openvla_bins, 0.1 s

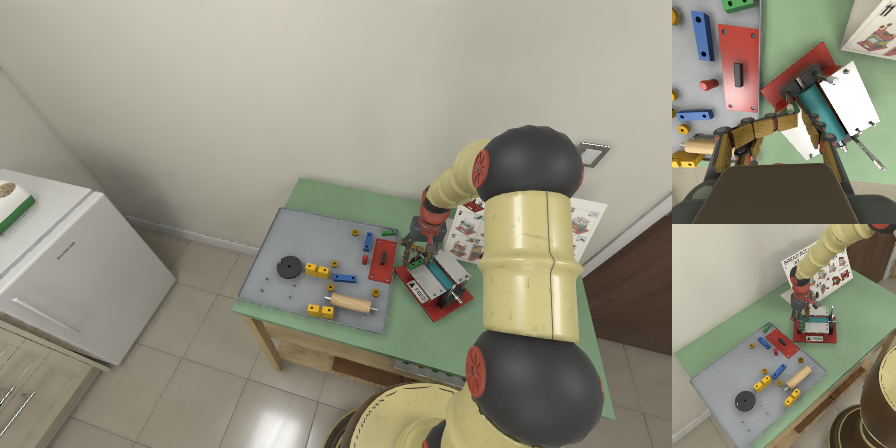R 262 112 995, 0 64 77, 100 7 -6, 58. Base. Camera 975, 0 -62 -78

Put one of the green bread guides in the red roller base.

125 118 143 128 126 125 109 128 128 128
